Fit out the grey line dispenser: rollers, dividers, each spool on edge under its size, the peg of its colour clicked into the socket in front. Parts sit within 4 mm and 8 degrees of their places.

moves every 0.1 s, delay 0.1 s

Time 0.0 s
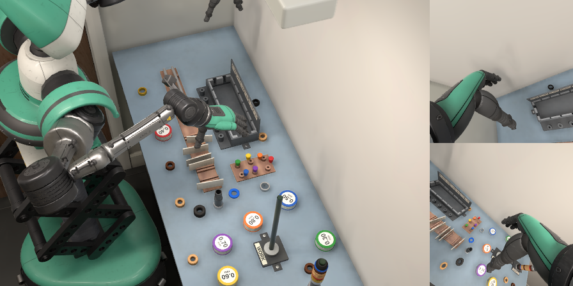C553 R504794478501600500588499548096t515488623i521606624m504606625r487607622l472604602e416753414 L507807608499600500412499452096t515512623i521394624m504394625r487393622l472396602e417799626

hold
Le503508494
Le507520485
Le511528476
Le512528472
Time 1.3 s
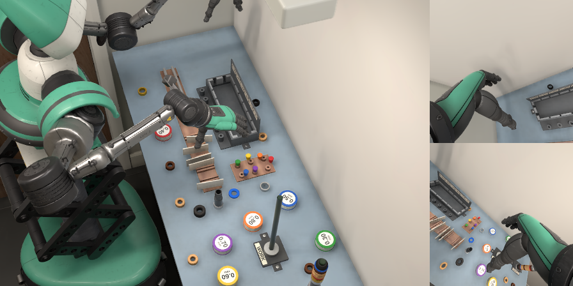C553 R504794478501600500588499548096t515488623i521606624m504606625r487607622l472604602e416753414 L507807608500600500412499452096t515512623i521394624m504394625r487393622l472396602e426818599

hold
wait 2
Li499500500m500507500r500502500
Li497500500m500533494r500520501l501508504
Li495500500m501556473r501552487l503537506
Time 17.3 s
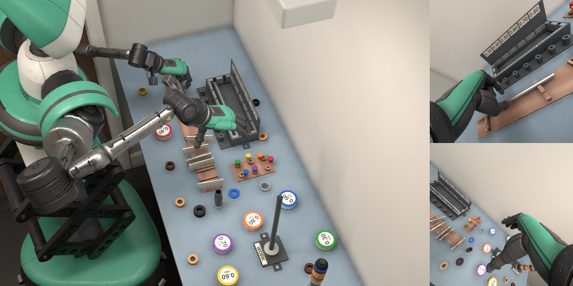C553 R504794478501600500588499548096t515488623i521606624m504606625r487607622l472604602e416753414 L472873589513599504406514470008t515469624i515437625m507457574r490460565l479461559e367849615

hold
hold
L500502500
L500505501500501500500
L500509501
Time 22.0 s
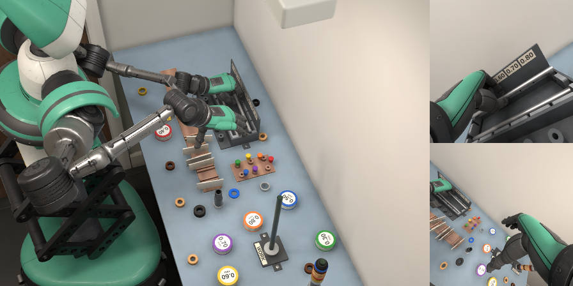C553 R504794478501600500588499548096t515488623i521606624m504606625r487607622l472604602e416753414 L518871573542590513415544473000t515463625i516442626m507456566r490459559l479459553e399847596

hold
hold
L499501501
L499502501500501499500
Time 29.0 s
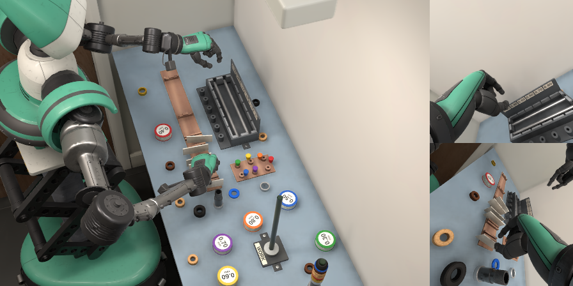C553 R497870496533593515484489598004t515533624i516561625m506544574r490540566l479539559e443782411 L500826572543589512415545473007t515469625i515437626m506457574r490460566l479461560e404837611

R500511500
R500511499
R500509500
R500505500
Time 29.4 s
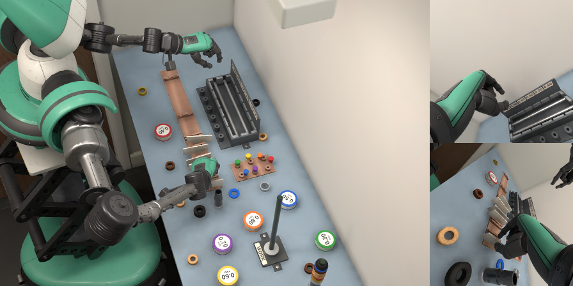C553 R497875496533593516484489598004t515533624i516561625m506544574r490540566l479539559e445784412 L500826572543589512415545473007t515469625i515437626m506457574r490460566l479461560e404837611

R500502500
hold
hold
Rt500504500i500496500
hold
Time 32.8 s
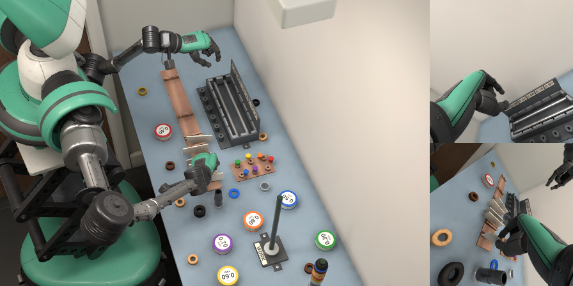C553 R497867497533593516483489598000t516539624i517552625m506546563r490543556l478542551e442782411 L498825573543589512415545473007t515469625i515437626m506457574r490460566l479461560e399850586

R505489547500499501500 L493495506e500498514
R506497559500498501500 L493495506e499498514
R507499560500498500500 L492494507e499497515
R506499560 L490493507e499495519
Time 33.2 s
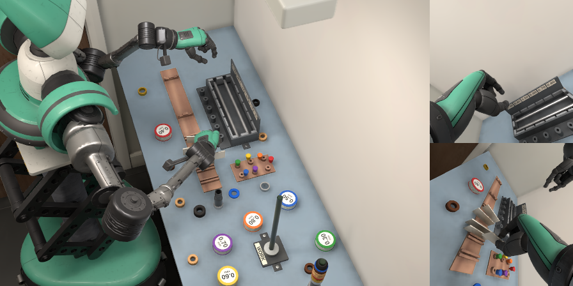C553 R499863519531593517481489598000t516539624i517552625m506546563r490543556l478542551e457788418 L495823576543589512415545473007t515469625i515437626m506457574r490460566l479461560e398848593

R506498560500499499500 L489492508e499494523
R506498560500499500500 L489492509e499492526
R506499560500498500500 L489492509e498491526
R507499559 L489493509e497492522
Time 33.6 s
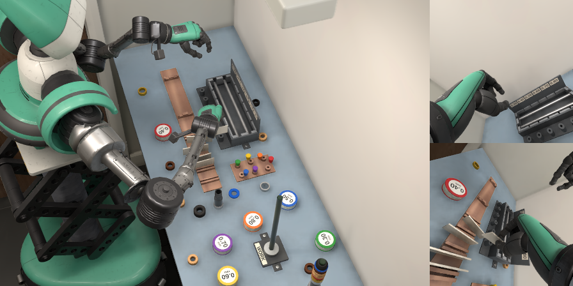C553 R501863540531594517479489597000t516539624i517552625m506546563r490543556l478542551e469796429 L491820579543589513415545473007t515469625i515437626m506457574r490460566l479461560e398846601

R507498559500499499500 L489492508e497494517
R506499559500499499500 L489493507e497497511
R506499559500498500500 L490493507
R506499559501498500500 L492494506
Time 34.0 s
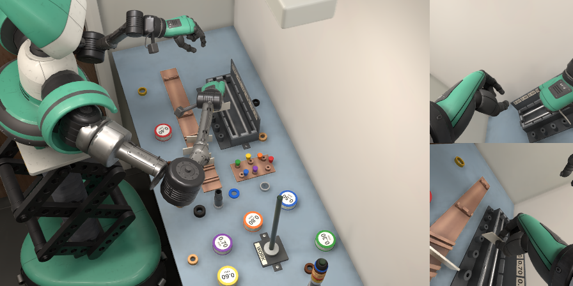C553 R504862567531594517477490597000t516539624i517552625m506546563r490543556l478542551e483805454 L486817582543589512415545473007t515469625i515437626m506457574r490460566l479461560e396844608

R507499558 L493495506
R506501553500499499500 L494496505
R506502545500498499500 L494496504
R504507530e502502531 L495497503
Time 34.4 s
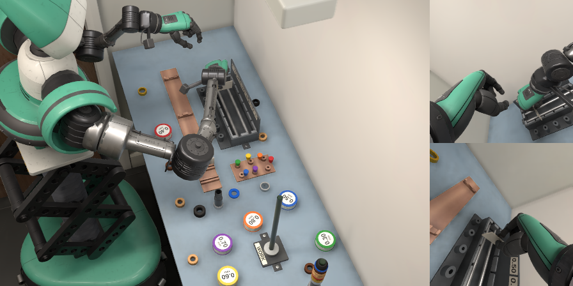C553 R506862586530594518475490596000t516539624i517552625m506546563r490543556l478542551e487808470 L484816584543590512415545473007t515469625i515437626m506457574r490460566l479461560e396844609

R504511515 L496497502
R503510504 L497498502
R501506500 L498498501
hold
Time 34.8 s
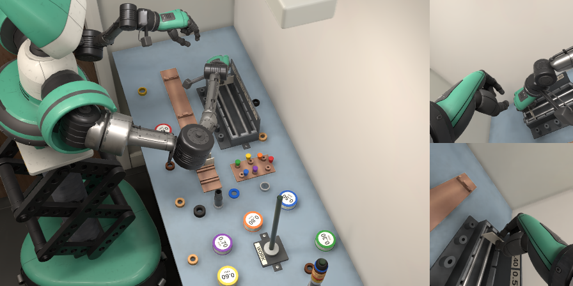C553 R507866593530593519474489596000t516539624i517552625m506546563r490543556l478542551e487809480 L483815585543590512415545473007t515469625i515437626m506457574r490460566l479461560e395843610

hold
hold
R501500498501502499500
R502500497502503499500
R501500497501503499500
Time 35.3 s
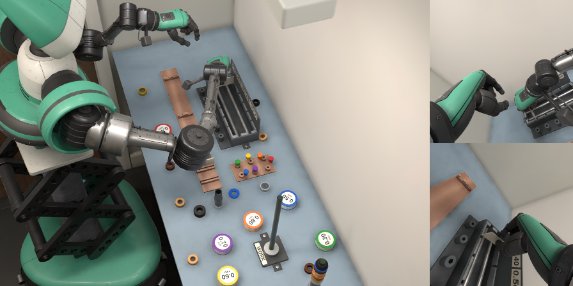C553 R507866592532593519476489596000t516539624i517552625m506546563r490543556l478542551e487809479 L482814585543590512415545473007t515469625i515437626m506457574r490460566l479461560e395843610

hold
R500500500
hold
hold
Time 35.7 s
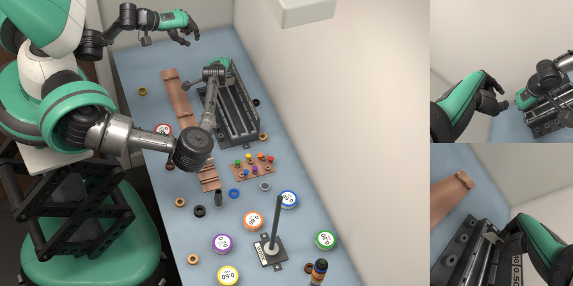C553 R508866592532593519477488597000t516539624i517552625m506546563r490543556l478542551e487810478 L482814585543590512415545473007t515469625i515437626m506457574r490460566l479461560e395843610

hold
R501500500
R502501501t503510497i501491497
R502503501
R500505500
R500507500
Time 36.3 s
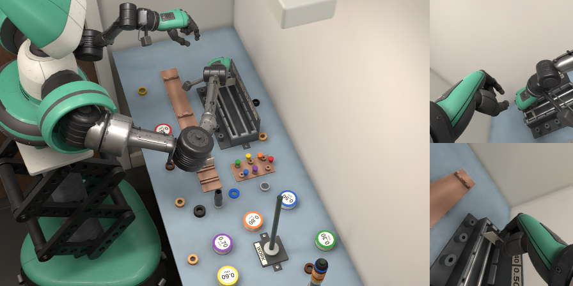C553 R508867592532593519477488597000t516540624i517553625m506546563r490543556l478542551e486810479 L483814585543590512415545473007t515469625i515437626m506457574r490460566l479461560e395843610

R499509499
R500511499500500500500
R500513498
Ri502489496
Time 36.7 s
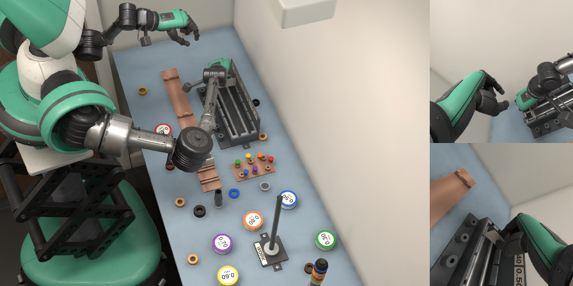C553 R508868592533592520477488597000t515540623i516553626m506546563r490543556l478542551e486811479 L482814585543589512415545473007t515469625i515437626m506457574r490460566l479461560e395843610

hold
hold
R500500499501499500500
R499496499502498500500
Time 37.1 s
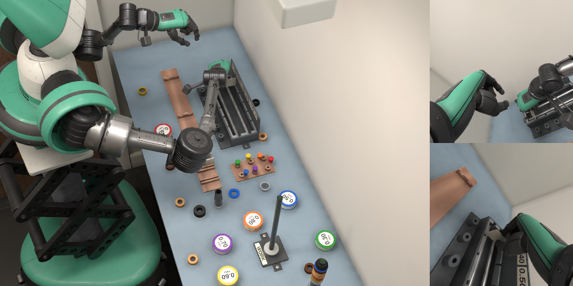C553 R508870592533592520477487596000t516540623i517553626m506546563r490543556l478542551e486812478 L482814585543590512415545473007t515469625i515437626m506457574r490460566l479461560e395843610

R499496499502498501500 L500500500
R500496499502498501500
hold
R500499499501499500500
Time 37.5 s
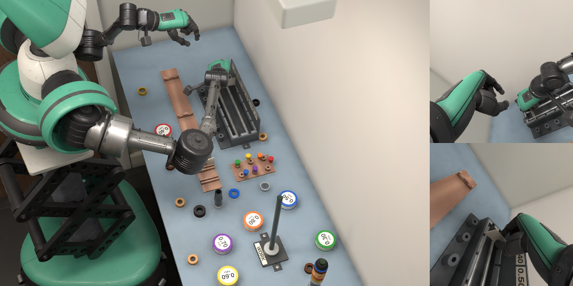C553 R508868592531592523474484595000t516540624i517553626m506546563r490543556l478542551e486811477 L482814585543590512415545473007t515469625i515437626m506457574r490460566l479461560e395843610

hold
hold
hold
R501501500500497499500t501509497
R502501500500494498500
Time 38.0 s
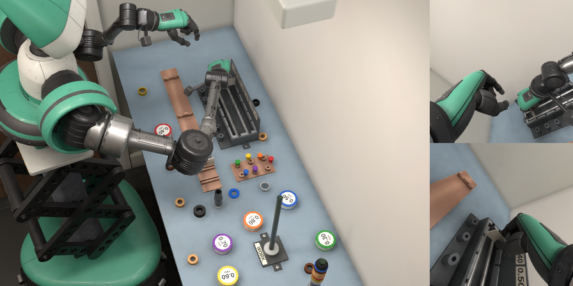C553 R508868592531592524474484595000t516540624i517553626m506546563r490543556l478542551e486811477 L482814585543590512415545473007t515469625i515437626m506457574r490460566l479461560e395843610

R501501500500495498500
R500501500
R500503500500499500500
R500505500
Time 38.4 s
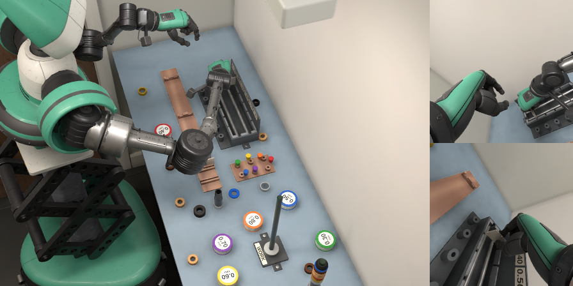C553 R508869592532591526468485594000t516540624i517553626m506546563r490543556l478542551e486811477 L482814585543590512415545473007t515469625i515437626m506457574r490460566l479461560e395843610

R500507500
R500508500
R500508500
R500507500
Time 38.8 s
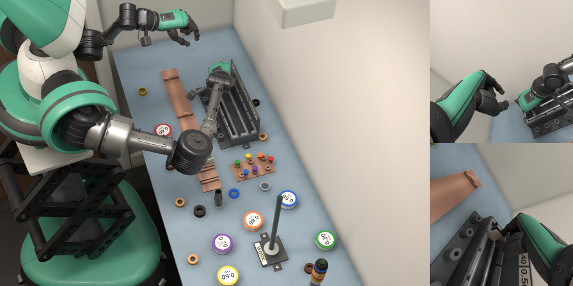C553 R508872592531591526468484593000t516540624i517553626m506546563r490543556l478542551e485813478 L482814585543590512415545473007t515469625i515437626m506457574r490460566l479461560e395843610

R500504500
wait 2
R500501500t501504499i501494498
Rt500501500i500499500
Rt500499500i500501500
Rt500498500i500502500
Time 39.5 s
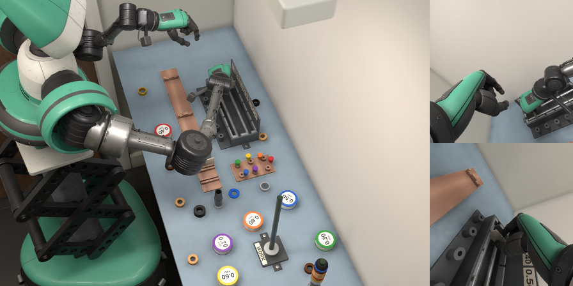C553 R508873592531591526468484593000t516539624i517554626m506546563r490543556l478542551e485813478 L482814585543590512415545473007t515469625i515437626m506457574r490460566l479461560e395843610

Rt500498500i500502500
R500498500t500497500i499503500
R498490500t500495500i499506500m500498503r500499504l500499503
R497480499m500499503e505489496
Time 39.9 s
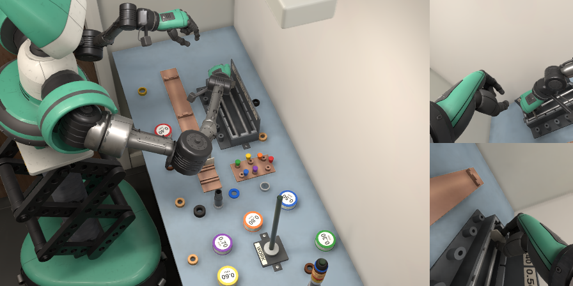C553 R508874592531591526468485593000t516537624i516556626m506546563r490543556l478542551e485813478 L482815585543590512415544473007t515469625i515437626m506457574r490460566l479461560e395844610

R495473499m500500506r500498507l501498506
R493472498m500500504l501499503
R492476498m500498505r500500504
R492483498m500499504r500500502l500500502
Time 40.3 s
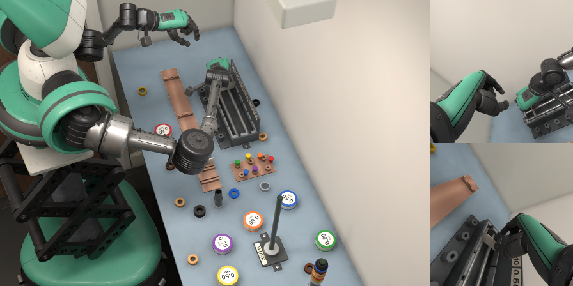C553 R506863591531591526468484593005t516533624i516561626m507544568r490541563l479540556e487808475 L482814585543590512415545473007t515469625i515437626m506457574r490460566l479461560e395844610

R495491498m500500505r500500502
Rm500500502
Rm500500502r500500502l500500502
Rr500499501
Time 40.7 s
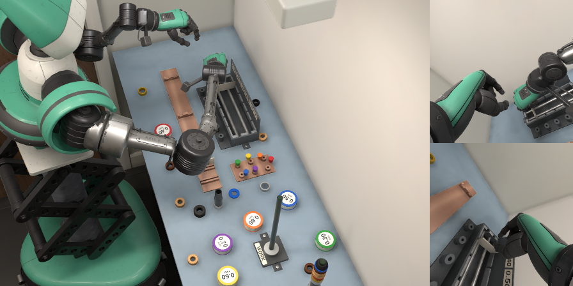C553 R505860591531591526468484593005t516533624i516561626m507543573r490541565l478539558e487807474 L482814585543590512415545473007t515469625i515437626m506457574r490460566l479461560e395844610

Rl501500501
Rl501500501e498506500
Re493519500
Re488531501
R500500500e485536502
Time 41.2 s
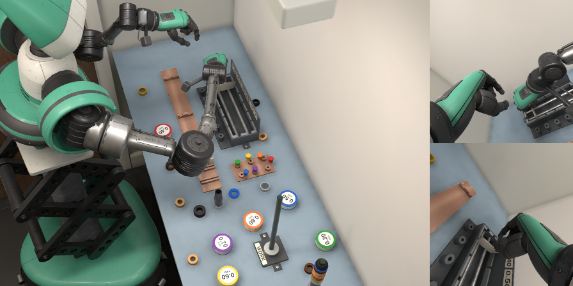C553 R504860591531591526468484593005t516533624i516561626m507543574r490540566l479539560e485814474 L482814585543590512415545473007t515469625i515437626m506457574r490460566l479461560e395844610

Re483536504
R500499501e481535507
Re478534510
Re476533512
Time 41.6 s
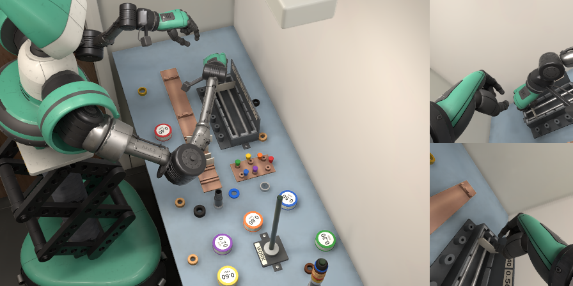C553 R505860591531591526468484593005t516533624i516561626m507543574r490540566l479539560e477828477 L482814585543590512415544473007t515469625i515437626m506457574r490460566l479461560e395844610

R500499500e474532515
Re473531518
R500499500500500499500e471528521
Re469525524
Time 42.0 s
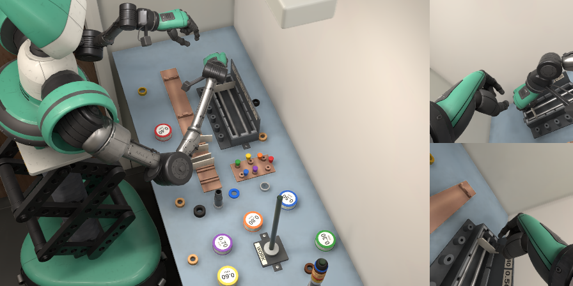C553 R505860591531592526468484593005t516533624i516561626m507543574r490540566l479539560e466840483 L482815585543590512415544473007t515469625i515437626m506457574r490460566l479461560e395844610

Re467522527
R500500500e467519530
Re470514529
hold
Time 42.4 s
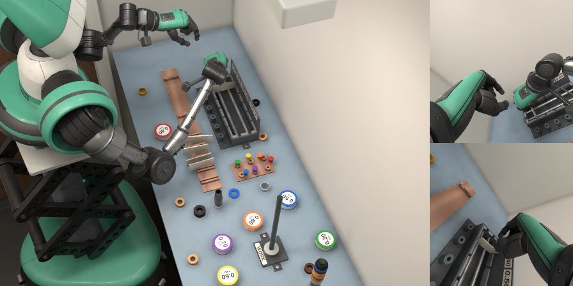C553 R505860591531591526467484593005t516533624i516561626m507543574r490540566l479539560e453848494 L482815585543590512415544473007t515469625i515437626m506457574r490460566l479461560e395844610

Re492502508
hold
R500499500500501500500
hold
